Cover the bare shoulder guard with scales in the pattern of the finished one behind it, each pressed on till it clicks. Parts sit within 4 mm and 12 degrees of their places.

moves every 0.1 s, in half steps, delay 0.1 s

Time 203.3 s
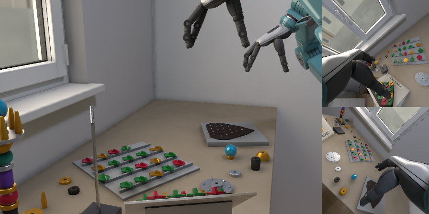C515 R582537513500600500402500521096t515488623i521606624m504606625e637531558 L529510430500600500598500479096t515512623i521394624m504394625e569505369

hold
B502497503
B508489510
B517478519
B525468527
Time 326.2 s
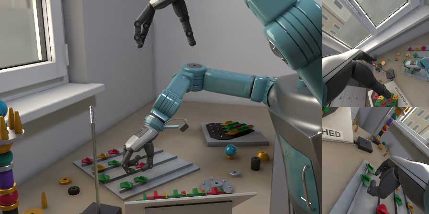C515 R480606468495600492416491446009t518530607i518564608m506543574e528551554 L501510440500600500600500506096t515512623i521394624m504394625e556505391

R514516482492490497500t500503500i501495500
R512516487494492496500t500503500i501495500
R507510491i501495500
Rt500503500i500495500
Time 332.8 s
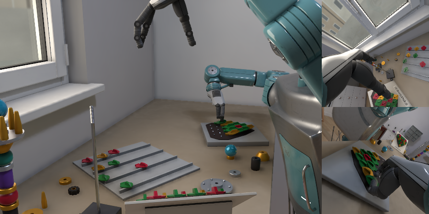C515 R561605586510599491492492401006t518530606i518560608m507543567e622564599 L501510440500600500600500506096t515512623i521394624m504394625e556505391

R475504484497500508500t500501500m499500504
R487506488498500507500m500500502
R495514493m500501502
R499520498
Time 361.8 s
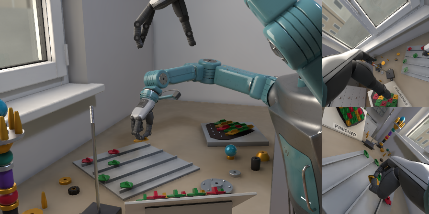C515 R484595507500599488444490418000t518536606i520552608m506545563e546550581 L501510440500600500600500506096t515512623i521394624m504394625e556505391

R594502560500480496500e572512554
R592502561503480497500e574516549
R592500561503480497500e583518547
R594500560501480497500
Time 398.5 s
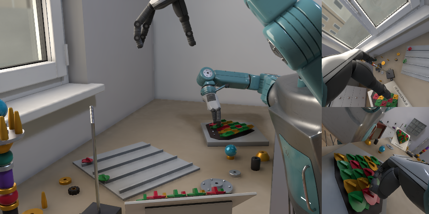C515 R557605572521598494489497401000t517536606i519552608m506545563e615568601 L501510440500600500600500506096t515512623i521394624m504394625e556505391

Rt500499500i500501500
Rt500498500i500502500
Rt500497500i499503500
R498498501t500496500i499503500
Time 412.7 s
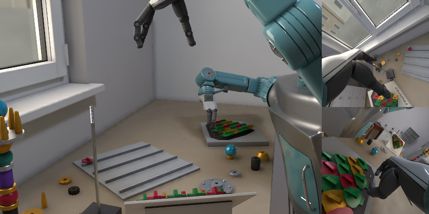C515 R547601558504599489491489401014t518525612i518564608m507544574e611572601 L501510440500600500600500506096t515512623i521394624m504394625e556505391

R407476454500516500500t500505495
R401492448500518500500
R401498448500520500500
R399500449500522500500
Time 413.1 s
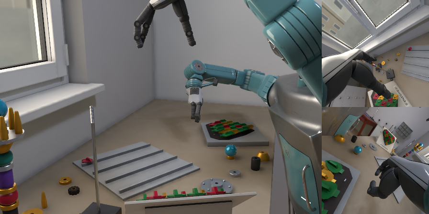C515 R530594549503599489480490403010t517529607i518564608m507544574e595563603 L501510440500600500600500506096t515512623i521394624m504394625e556505391

R399500449501522502500
R399500449501524502500
R401500448499524503500e419464473
R401502448499524503500
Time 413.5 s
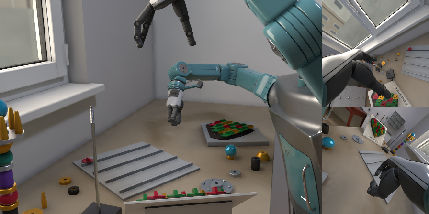C515 R511594540502599489467490406010t517529607i518564608m507544574e576555600 L501510440500600500600500506096t515512623i521394624m504394625e556505391

R400500451501526502500
R400502451501526502500
R399502449501524502500
R399502449501524502500e425472439
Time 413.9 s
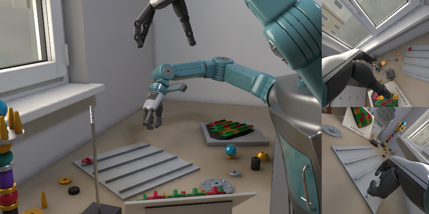C515 R488594528500599489449490414010t517529607i518564608m507544574e559549591 L501510440500600500600500506096t515512623i521394624m504394625e556505391

R399500449501524502500
R400498451501524504500
R399502449501524502500
R397502450501524502500
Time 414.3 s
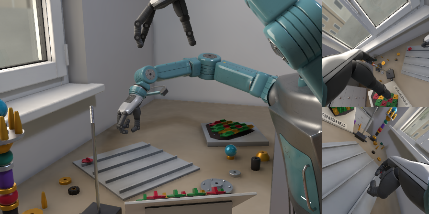C515 R467594517497599490436490424010t517529607i518564608m507544574e544544577 L501510440500600500600500506096t515512623i521394624m504394625e556505391

R399504449501522502500e434506401
R400512451503520501500e440514388
R408526456503516501500e447530385
R426540464501514502500
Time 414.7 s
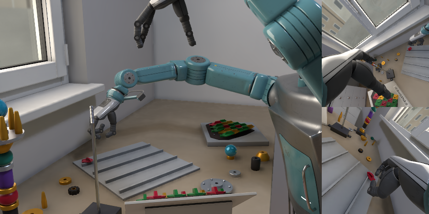C515 R446595507496599491425491435010t517529607i518564608m507544574e530546557 L501510440500600500600500506096t515512623i521394624m504394625e556505391

R450548476501512502500
R474546489501508502500
R490534497501504502500
R496518501501502502500
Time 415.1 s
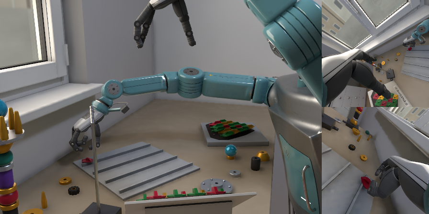C515 R435603501496600491420491441010t517529607i518564608m507544574e524554540 L501510440500600500600500506096t515512623i521394624m504394625e556505391

hold
hold
hold
R503510497499502498500t500501499i500498500
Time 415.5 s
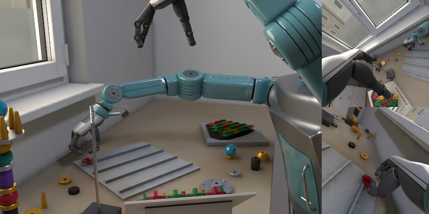C515 R435605501495599492420491441010t517529607i518564608m507544574e524555540 L501510440500600500600500506096t515512623i521394624m504394625e556505391

R508520493497504499500t500503499i500495500
R509524490497504499500t500504500
R509518490497502499500t500504500i500495500
R505510492i500495500
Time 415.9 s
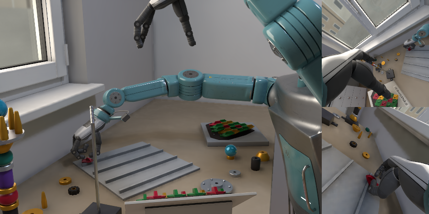C515 R436609499495599490418491443004t517532606i518559608m507544574e524556542 L501510440500600500600500506096t515512623i521394624m504394625e556505391

R503504497t500503500i500495500
Ri501495500
R500500500t500503500i501495500
Rt500503500
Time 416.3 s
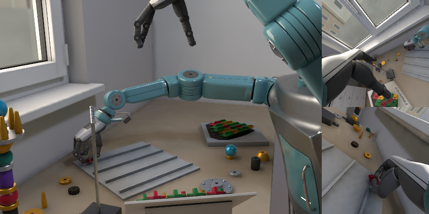C515 R437610498496599490418490443000t517536606i519554608m507544574e524556543 L501510440500600500600500506096t515512623i521394624m504394625e556505391

Rt500500499i500499499
Rt500502498i500498498m500500498
R500498500t501504497i501496496m500500497
R500488500m500500497
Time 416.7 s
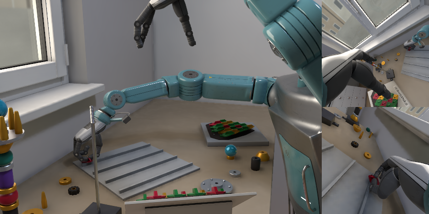C515 R437610498496599490418491443000t517536606i519553608m507544573e524556543 L501510440500600500600500506096t515512623i521394624m504394625e556505391

R503472501t501506497i501494497m500500497
R506456504500498500500m500500497
R521444511499494498500m500500497
R547442521501488497500m500500497e525452559
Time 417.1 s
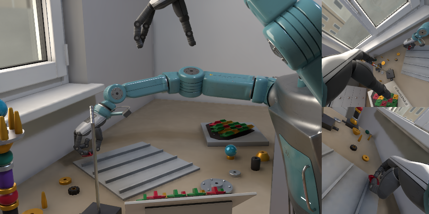C515 R438603499496599490419491442000t517536606i519553608m507544569e525553544 L501510440500600500600500506096t515512623i521394624m504394625e556505391

R570452531501486497500e539448584
R588470539499484498500m500500497e548458597
R596488544499482498500e555474599
R599496545499480498500m500500497e559486593
